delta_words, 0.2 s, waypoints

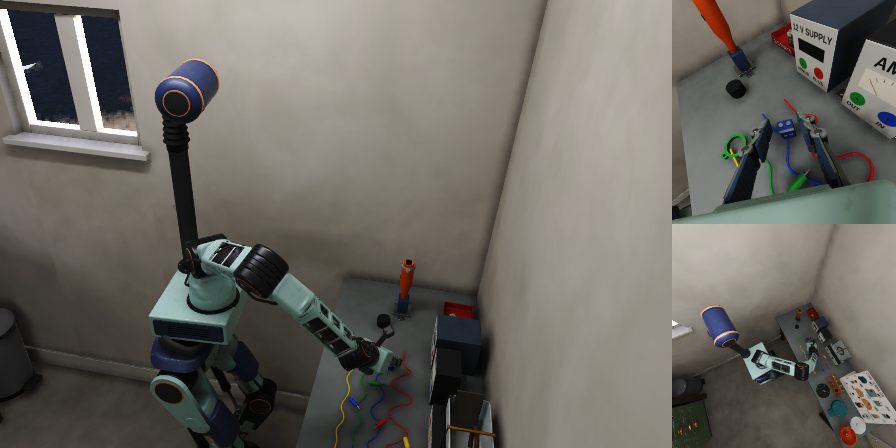R 207 1127 1095, 44 65 62, 82 0 -58, 45. Base. Camera 1186, 2 52 85, 100 -4 0

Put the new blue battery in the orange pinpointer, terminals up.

R ccw 1 close 40 B500500500
